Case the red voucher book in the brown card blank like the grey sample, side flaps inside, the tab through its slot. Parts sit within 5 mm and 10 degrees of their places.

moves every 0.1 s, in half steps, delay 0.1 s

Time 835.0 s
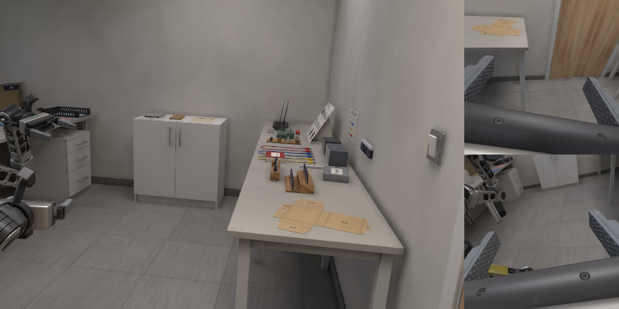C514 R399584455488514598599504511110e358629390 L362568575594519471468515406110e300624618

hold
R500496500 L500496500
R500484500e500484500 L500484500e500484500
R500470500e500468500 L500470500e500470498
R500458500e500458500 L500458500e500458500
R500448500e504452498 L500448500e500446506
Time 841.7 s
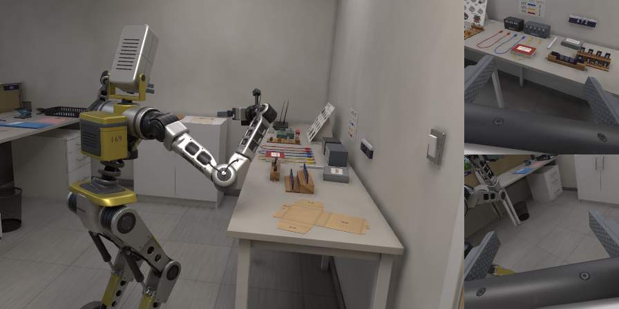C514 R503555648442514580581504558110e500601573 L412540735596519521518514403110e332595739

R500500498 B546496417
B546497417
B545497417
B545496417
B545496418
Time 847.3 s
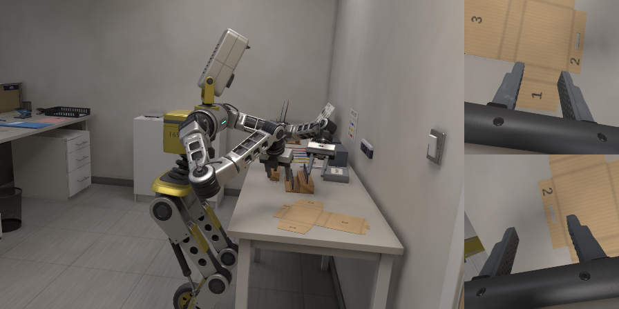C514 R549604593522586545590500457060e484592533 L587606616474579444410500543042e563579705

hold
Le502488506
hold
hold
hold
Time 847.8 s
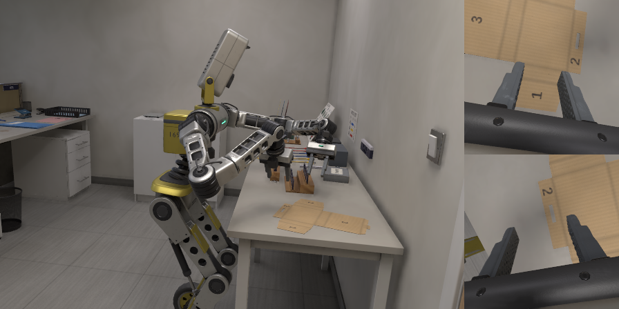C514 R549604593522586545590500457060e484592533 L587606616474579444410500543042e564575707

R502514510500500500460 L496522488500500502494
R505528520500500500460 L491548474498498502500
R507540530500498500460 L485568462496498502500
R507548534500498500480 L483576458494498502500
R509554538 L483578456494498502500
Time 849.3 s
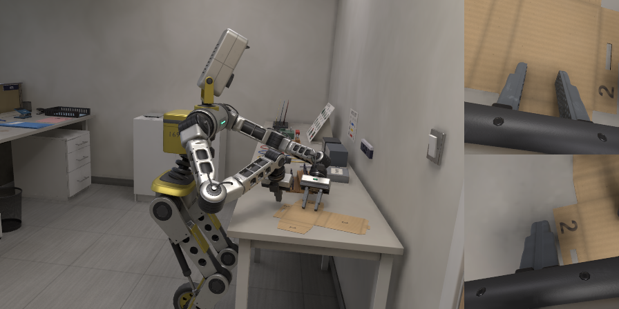C514 R554633614520587546592500460000e490609545 L581636600473574438408500540036e558591695

hold
R504512496
R508522496
R508522496
R506514498
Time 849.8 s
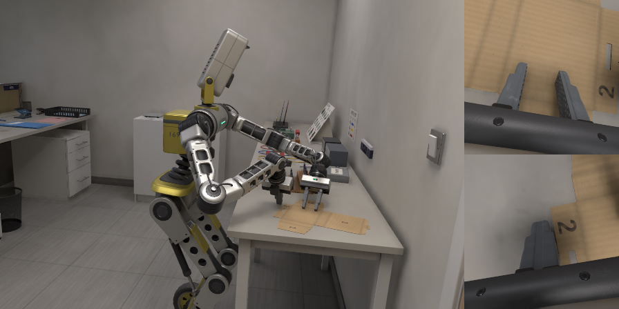C514 R554636614520587546592500460000e490609545 L581636600473573438408500540036e558591695

R508508496
R510508494
R512506494498502500500
R514506492
R510504494
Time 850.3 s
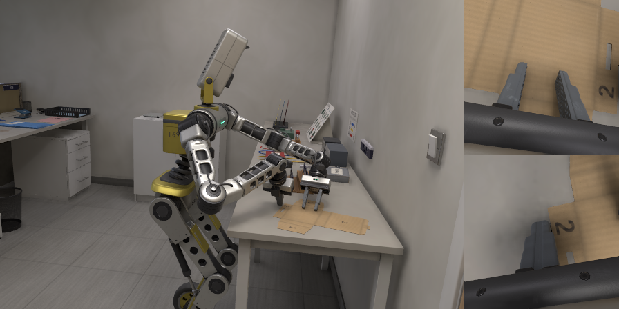C514 R555636613519587546592501460000e490609545 L581636600473573438408500540036e558591695

R508500496
R508494496
R508490496
R508486496
R510486496
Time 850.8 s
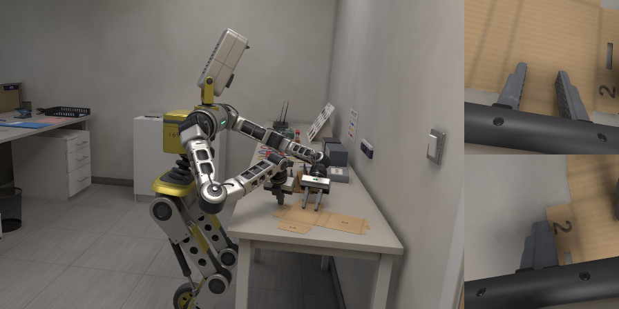C514 R556635613519587546592501460000e491609545 L581636600473573438408500540036e558591695

R510486496
R508488496
R500496500
R492506504
R492516504
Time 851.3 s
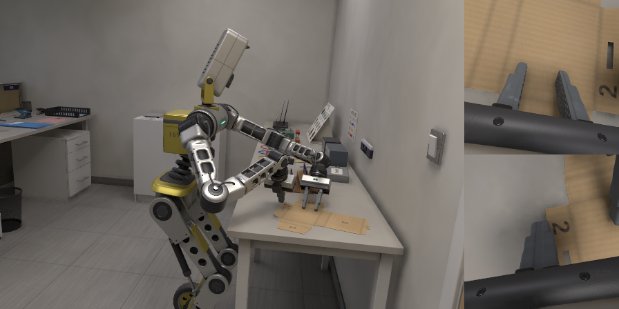C514 R555634613520587546591500460000e491609545 L581636600473573438408500540036e558591695

R496522502
R502518498
R508510496
R510506494
R512504494
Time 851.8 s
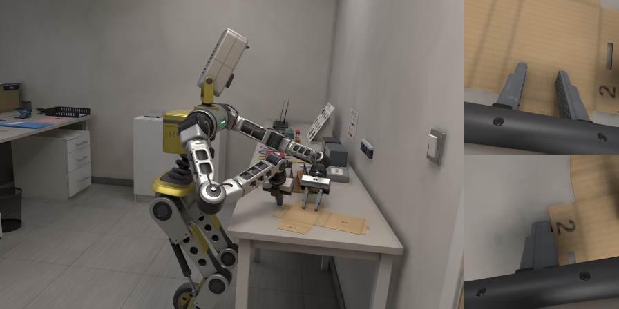C514 R555636613520587546592500460000e490609545 L581636600473573438408500540036e558591695

R512498494
R508492496
R508486496
R510484496
R514484494
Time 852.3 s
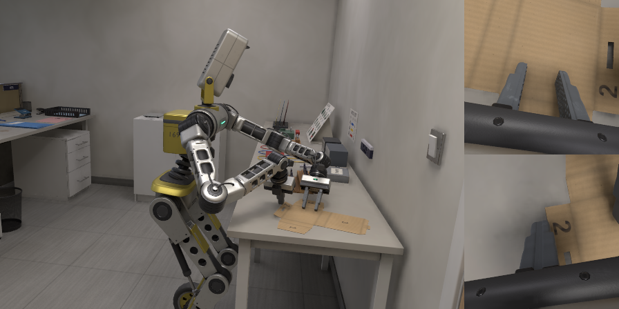C514 R556634613520587546592500460000e491609545 L581636600473573438408500540036e558591695

R518484492
R522484491
R528488489
R532492487
R534498485
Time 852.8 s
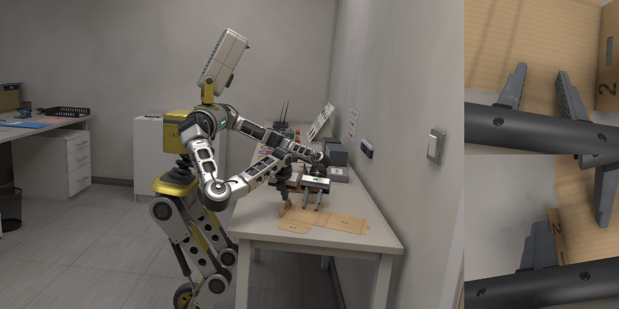C514 R561630611520587546592500460000e495607546 L581636600473573438408500540036e558591695

R532502487
R528506487
R524510489
R520514491
R514518494
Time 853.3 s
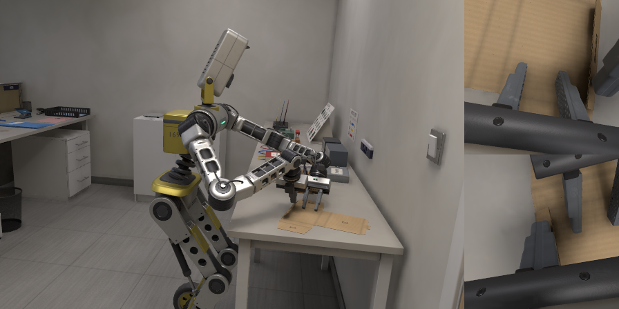C514 R568632608520587546592500460000e498607547 L581636600473573438408500540036e558591695

R510520494
R506518496
R504516498
hold
hold
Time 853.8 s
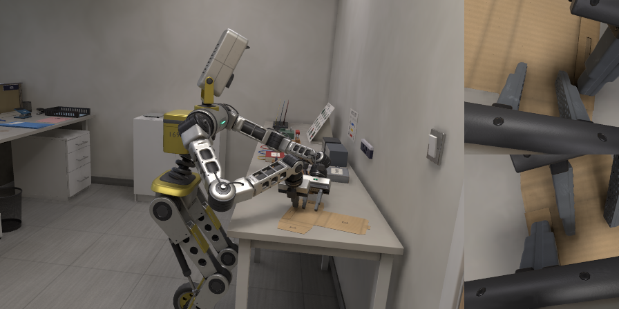C514 R569635607520587546591500460000e498608547 L581636600473573438408500540036e558591695

R500492500e502502504
R496476502e504498502
R494462504
R492458502
R496474502
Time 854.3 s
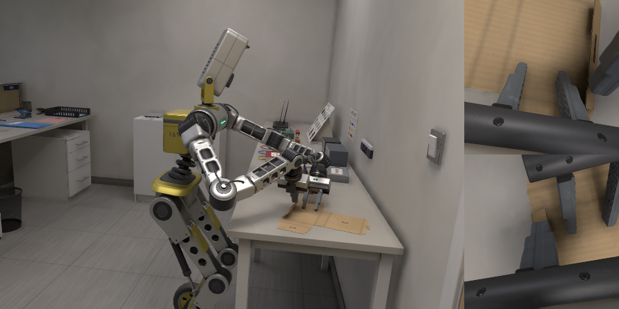C514 R568628608520587545591500460000e499606547 L581636600473573438408500540036e558591695

R500492500
hold
hold
hold
hold
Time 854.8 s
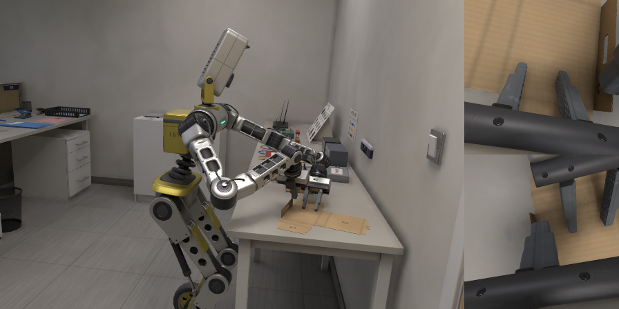C514 R568627608520587545591500460000e500606547 L581636600473573438408500540036e558591695

R502502500
hold
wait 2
R501496472500516500500
R499490444500532500500
R496486422500546500500
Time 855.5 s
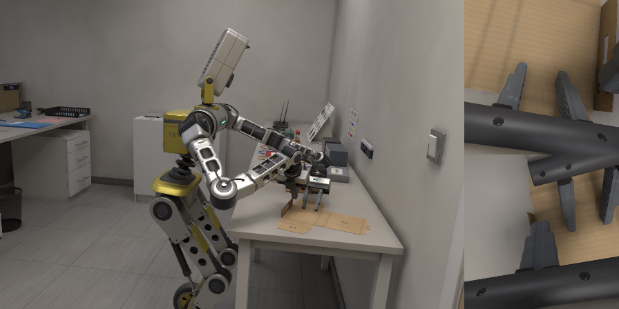C514 R568626604524587543588500452000e496605544 L581636600473573438408500540036e558591695

R498486412500554500500
R508488408500556500500
R520492412502558500500
R538498419500558500500
R554504423500558500500
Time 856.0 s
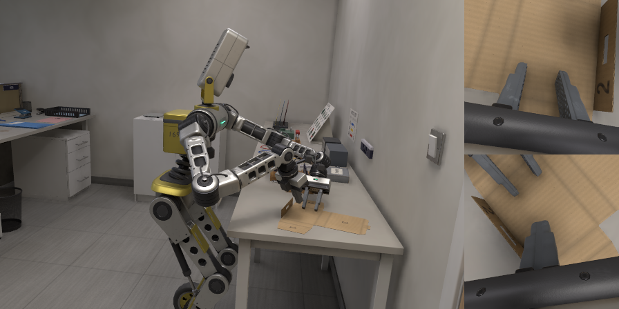C514 R569623582541586529557500418000e485600537 L581636600473573438408500540036e558591695

R566508428500558500500
R572512432500558502500e547518525
R576514434500558500500
R576514436498556500500
R570518442498556500500
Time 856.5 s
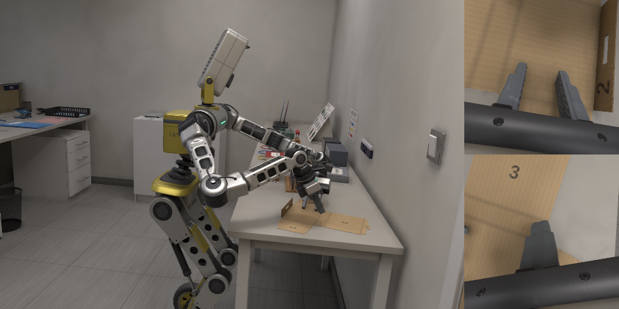C514 R588625561550587501500501400000e497603543 L581636600473573438408500540036e558591695

R559526454500554500500
R537536475500544500500
R516540496498532500500
R506526504498518500500
hold
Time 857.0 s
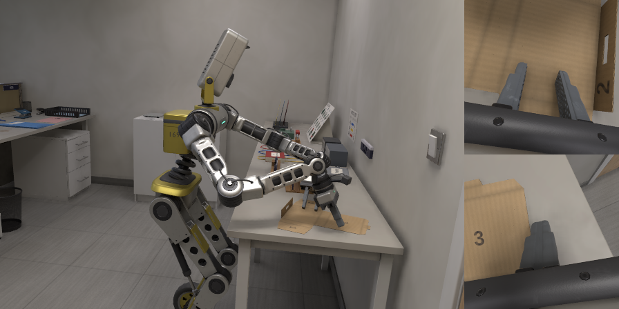C514 R599633553546587480460500408000e506605550 L581636600473573438408500540036e558591695

hold
R500502500
R500504500
R504512502
R506520504
R506520504
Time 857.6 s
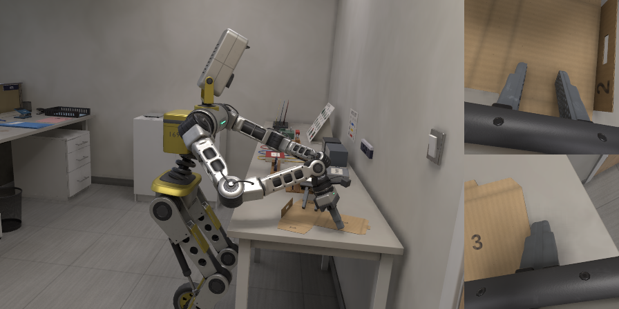C514 R599635554546587480460500409000e506606551 L581636600473573438408500540036e558591695

R504516504
R504510506
R504508508
R506508508
R504506508502498500500
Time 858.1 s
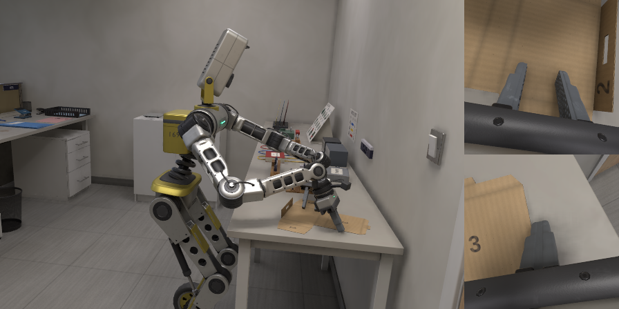C514 R600636554546586479459499409000e506606552 L581636600473573438408500540036e558591695

R504504506
R504500504
R502492504
R502484504
R500480506
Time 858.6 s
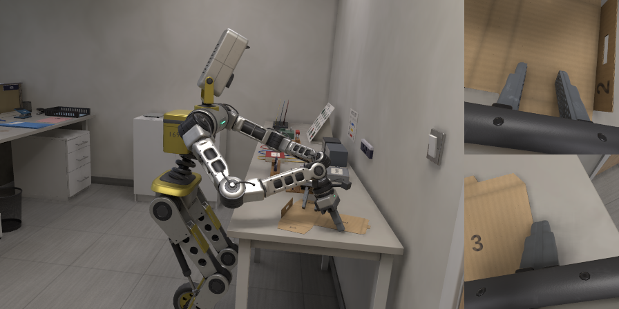C514 R600635555546586479460500408000e507606552 L581636600473573438408500540036e558591695

R500478506
R498476508
R496474508
R494472510
R492474510
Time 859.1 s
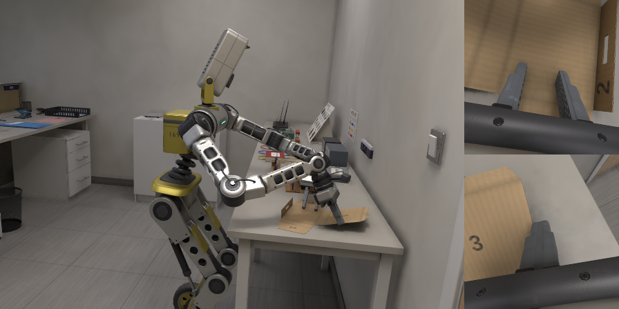C514 R599629556546586479460499409000e507604550 L581636600473573438408500540036e558591695

R492486498
R496502488
R506528486
R514550488
R514552494
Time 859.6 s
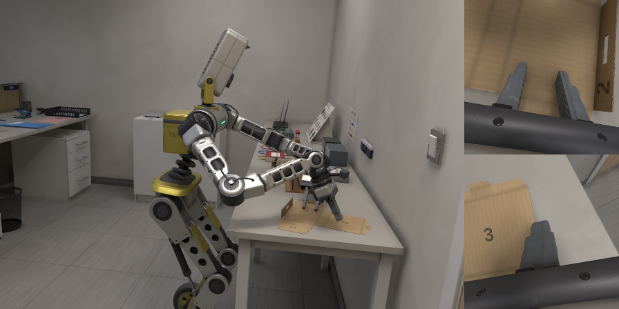C514 R598628555546586480460500408000e506604550 L581636600473573438408500540036e558591695

R510540500
R506522506
R506508510
R504496510
R502488508502498500500
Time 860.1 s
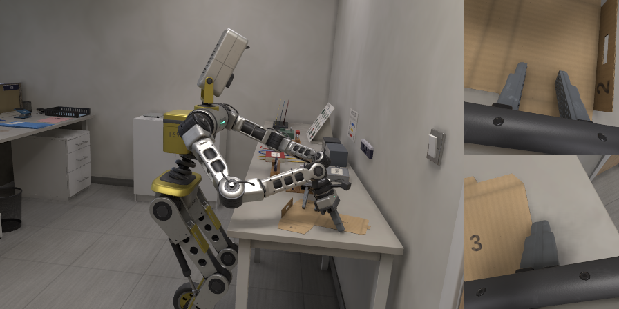C514 R600636555546586479460500408000e507606552 L581636600473573438408500540036e558591695

R500476510512496494500e492502496
R496468512520492487500e478506489
R490466516522486483500
R486464518519480478500
R481464520515476478500
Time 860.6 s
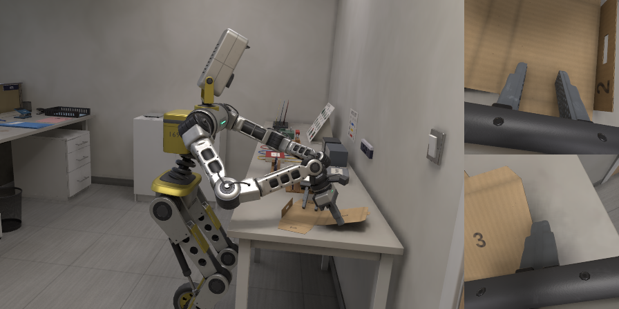C514 R598629556556583493467514407000e499607547 L581636600473573438408500540036e558591695

R477466521509474478500
R471468523499474478500
R468468515491478478500
R466474517485482480500
R461480519478488481500
